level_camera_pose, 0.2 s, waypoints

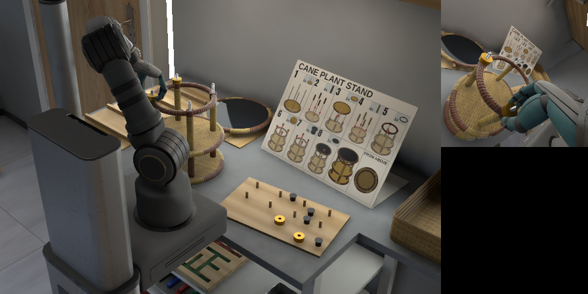R -185 760 1468, 0 100 0, 100 0 -9, 25, tips 13 19 104, 18 57 106, 3 56 105. Base. Camera 1005, 0 53 84, 100 -1 0
R454690617500600500600500491025t500500500i500500500m500500500 B500500500

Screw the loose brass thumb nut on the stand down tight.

R453690617501600500582500557035t500495500i500506499m500506500
